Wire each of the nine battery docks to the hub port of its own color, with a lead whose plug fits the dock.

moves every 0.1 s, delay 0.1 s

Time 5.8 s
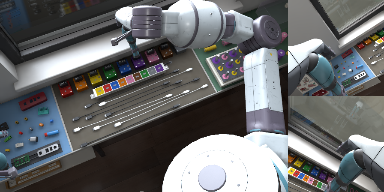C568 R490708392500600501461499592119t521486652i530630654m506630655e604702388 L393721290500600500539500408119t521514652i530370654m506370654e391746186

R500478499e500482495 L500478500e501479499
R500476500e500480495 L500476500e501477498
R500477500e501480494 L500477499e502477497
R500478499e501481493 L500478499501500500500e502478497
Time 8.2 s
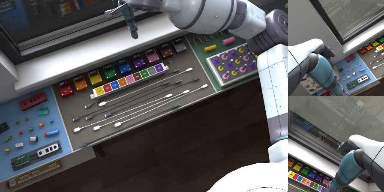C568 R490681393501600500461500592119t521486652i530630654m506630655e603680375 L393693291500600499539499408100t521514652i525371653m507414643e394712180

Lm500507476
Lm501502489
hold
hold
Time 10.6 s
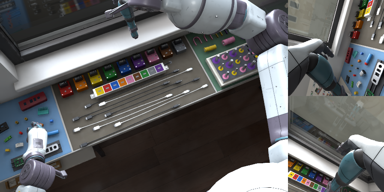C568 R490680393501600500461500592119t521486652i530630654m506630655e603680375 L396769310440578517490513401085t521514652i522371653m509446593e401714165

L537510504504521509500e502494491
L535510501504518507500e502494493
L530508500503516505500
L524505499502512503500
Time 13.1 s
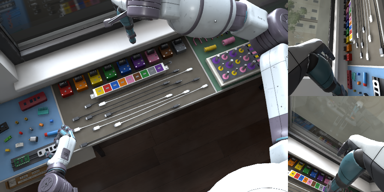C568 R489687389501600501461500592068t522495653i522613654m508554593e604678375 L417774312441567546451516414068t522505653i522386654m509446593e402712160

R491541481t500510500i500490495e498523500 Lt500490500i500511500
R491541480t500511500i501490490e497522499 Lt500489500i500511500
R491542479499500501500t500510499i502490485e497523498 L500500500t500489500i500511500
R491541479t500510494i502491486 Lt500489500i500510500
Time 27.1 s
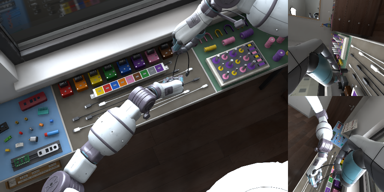C568 R541712381500600500408500461000t523549634i528565636m509556579e666676356 L537789385510567574401517498004t521460653i524425655m508446593e431760263

Lt500496500i501504500
Li500504500
Lt500496500i500504500
Lt500496500i500504500
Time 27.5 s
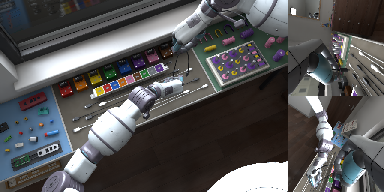C568 R541712381500600500408500461000t523549634i528565636m509556579e666676356 L537789386510567574401517498000t522456653i525430655m508446593e431760263

Lt500496500i501505500
Lt500496500i501505500
Lt500498499i501503499
Lt500495498i501506498m500500497
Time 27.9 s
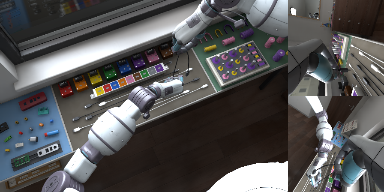C568 R541712381500600500408500461000t523549634i528565636m509556579e666676356 L537789386510567574401517498000t522453654i525433656m508446593e431760263

Lt500493498i500506498m500501496
Lt500491499i500504499
R499501501 L496499500m500500496
R494505504499500501500 L486496498500497500500t501491498
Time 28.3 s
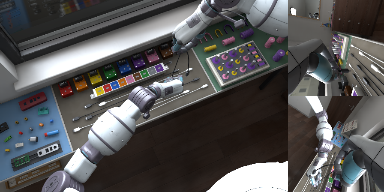C568 R541712381500600500408500461000t523549634i528565636m509556579e666676356 L537789386510567574401517498000t521455654i525437655m508446589e431760263

R487510507499500503500 L474492497501494501500t502492498i501505499m500500497
R481515510499499504500 L461488494502492501500t502492498i501506498m500500497
R477517513498499504500 L453485493502490501500
R476519515498499505500 L449484493502489501500i501507498
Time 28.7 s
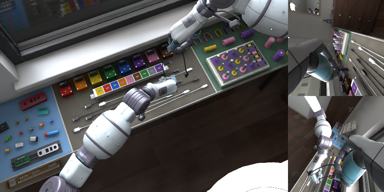C568 R536716384497600499408496461000t523549634i528565636m509556579e663679358 L527785384503566575402516490000t520452654i525435655m508446586e427760257

R476520515498499505500 L449484494502489501500t501492498i501508498
R477519515498499505500e482511509 L449484494502489502500m500499498e487499470
R476519515498500505500e482511508 L449485495502489502500t502490497i502509497
R476520514498500505500e481514508 L449486497503489501500m500499497
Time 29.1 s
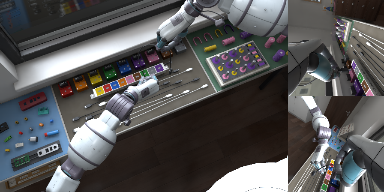C568 R525724390490599495409489459000t523549634i528565636m509556579e655684363 L504778382490564576404515475000t520452654i525435655m508446584e420758244

R476520514498499505500e481515507 L449488503503489501500m500500497
R477519514499499505500 L451493513502491501500i501509497
R477519514499500505500 L454498525501494501500m500500498
R477520515498500505500 L459506534
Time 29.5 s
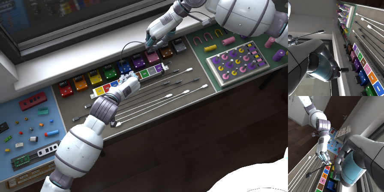C568 R515732396483598491411481459000t523549634i528565636m509556579e646691366 L482773383478561576409515462000t520452654i526435655m508445580e415756236

R477520515498499505500 L465513537500499501500
R477518515498499505500 L471521536
R478517513498500505500e479514504 L479529529
R481517511499500505500e481512503 L486537520
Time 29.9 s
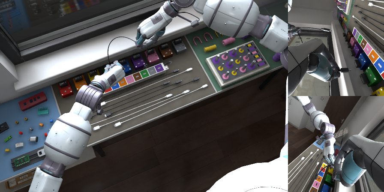C568 R504740402476596487413473459000t523549634i528565636m509556579e635698368 L466779398475561576410514460000t520452654i525435655m508445579e412749244

R483513510499500504500 L492538512
R485511509499500503500 L497533506
R489509506500500502500 L499525502
R495504503 L500513500
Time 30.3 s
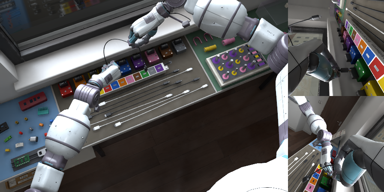C568 R496746407471594485415467459000t523549634i528565636m509556579e627703370 L462794404475561576410514460000t520452654i525435655m508445579e414750249

L500503500
hold
hold
R500501500 L500500500
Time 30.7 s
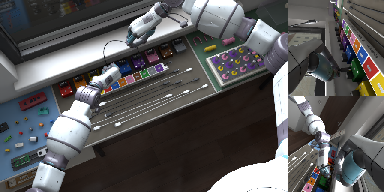C568 R495747407470594485415467459000t523549634i528565636m509556579e626704370 L462797405475561576410514460000t520452654i525436655m508445579e415750249

hold
R499501501
hold
hold
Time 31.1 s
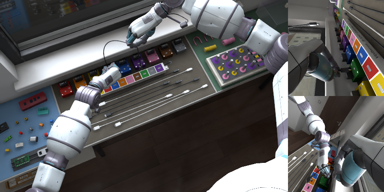C568 R495747408470594485415467459000t523549634i528565636m509556579e626704370 L462797405475561576410514460000t520452654i525436655m508445579e415750249

hold
hold
hold
hold
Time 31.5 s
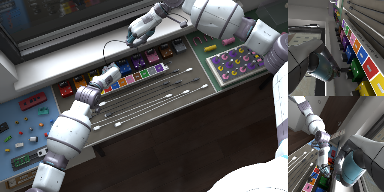C568 R495747408470594485415467459000t523549634i528565636m509556579e625704370 L462797405475561576410514460000t520452654i525436655m508445579e415750249

hold
hold
L500501500502499500500
R500501500 L501502499503499499500
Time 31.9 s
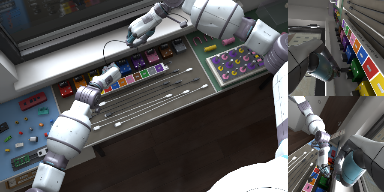C568 R495747408470594485415467459000t523549634i528565636m509556579e625704370 L462797405475561576410514460000t520452654i525436655m508445579e415750249

R500502500 L502504499503500499500
L501503499503500500500t502492498i501507498
R500501500 L500503499504500500500t502494498i501505498m500500502
R500502499 L501503499504500499500m500500504
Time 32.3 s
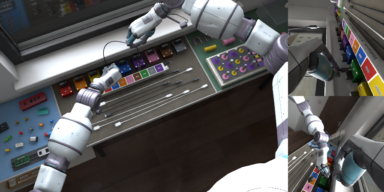C568 R495748408470594485415467459000t523549634i528565636m509556579e625705370 L462798404475557578410516460000t520452654i525435655m508445579e416752247

R500502500 L500503500503500499500i501505498m500501504
R500501500 L500503500503500499500t501491498i500505499m500501503
R500502500 L500504500
R500503500 L501506499
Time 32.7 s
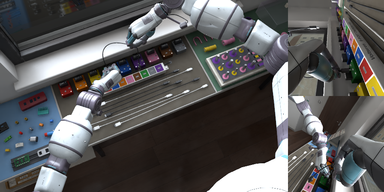C568 R495748408470594485415467459000t523549634i528565636m509556579e625705370 L462799404476554581410519460000t520454654i525438654m508446583e416753246

R500504500 L500506499
R500504500 L499506499
R500503500 L499507500m500500501
R500502500 L499509500
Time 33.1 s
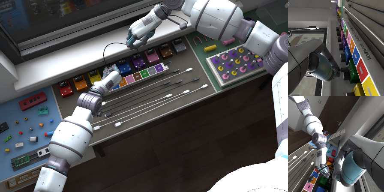C568 R495750408470594485415467459000t523549634i528565636m509556579e625706369 L462801404476553581410520461000t519451654i525435655m508446584e416753246

L498509500t502492498i501508498
L497510499t503492498i502509497m500499498
L498510499t504492498i502510497
R499500501 L498510499t504491498i502510497m500500497
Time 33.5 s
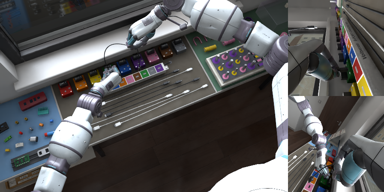C568 R495750407470594485415467459000t523549634i528565636m509556579e625706369 L462803404476553581410520461000t518450653i525435655m508446584e416752247

L497513499t504490497i501510496m500500497
L497514499m500499497
L497513499i502512496
hold
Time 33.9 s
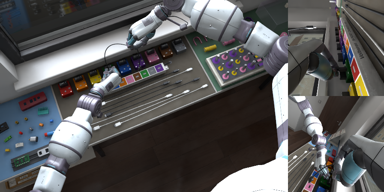C568 R495750407470594485415467459000t523549634i528565636m509556579e625706369 L462804404476552582410520461000t516447652i525433656m508445580e415751247

hold
hold
hold
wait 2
R498498503
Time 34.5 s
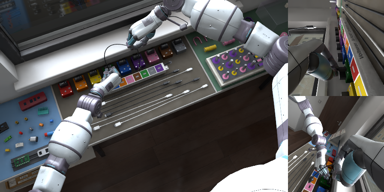C568 R495751407470594485415467459000t523549634i528565636m509556579e625706369 L462805404477552582410521461000t516446652i524432656m508444580e415751248

hold
hold
hold
L499505499498500501500t506496499i502512496
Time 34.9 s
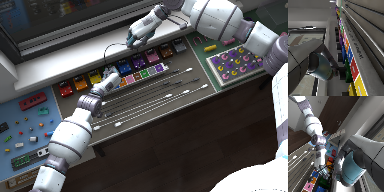C568 R495750408470594485415467459000t523549634i528565636m509556579e625706369 L462805404477552582410521461000t516446652i524432656m508444580e415751248

L500500500t506505501i501503499m500501504
L500499500t505515501i498487500m500500507
Lt505518501i498482500m500502510
L500499499t503517500i498484499m500501510
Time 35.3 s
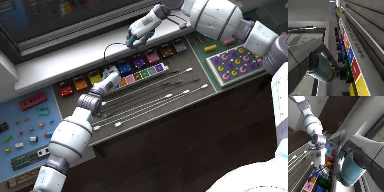C568 R495750408470594485415467459000t523549634i528565636m509556579e625706370 L462804404476554581410520461000t520455653i524427656m508445585e415752247

L501497498t501509500i500494499m500502505
L503494491t500503500i500500499m500500503
R500503500499500500500 L505490483t499499500e504513479
L509484475499500500500i500501500m500499501e505516472
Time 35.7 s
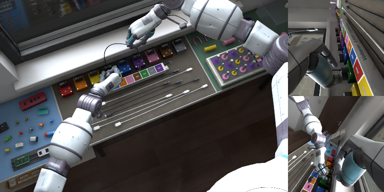C568 R495750408470594485415467459000t523549634i528565636m509556579e625706369 L462802402476554581410519461015t522467653i523417655m508446592e416753245

R500501498 L512478469498500500500t500499500e504514470
R502500495500502500500 L515472466497500499500e502510470
R504501490500505500500 L517470465496500499500e501507473
R506503484500508500500 L519469464495500499500e499504476
